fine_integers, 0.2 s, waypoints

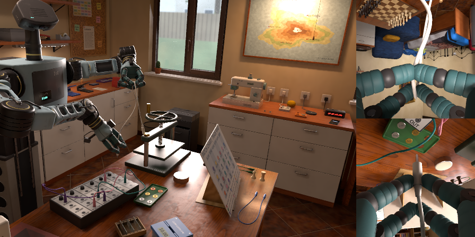R 456 -21 1009, 56 32 -77, -40 91 9, 5, tips 18 -8 131, 19 13 131, -19 5 130, -19 -5 130. L 498 14 1268, 45 -75 -49, 86 51 0, 0, tips 19 4 110, 19 -7 110, -19 -6 129, -19 7 129. Base. Camera 943 -1064 1509, -22 93 -30, 97 25 6
45589,-2142,100854,-4710,24190,2909,467,1799,-802,13092,1857,1285,13074,-1857,532,12959,-1857,-508,12991,49756,1393,126750,10623,18688,-6162,0,1857,355,11002,1857,-654,10988,-1857,-629,12946,-1857,677,12932,0,0,0

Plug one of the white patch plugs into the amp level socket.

43903,2339,98221,-3369,24076,1922,0,1801,549,12454,1957,-1269,11687,-1857,-1513,11748,-1857,1538,11774,44343,4161,124598,10696,18734,-6221,0,1857,-1093,9702,1857,1489,8719,-1857,-257,12800,-1857,274,12767,0,3,4
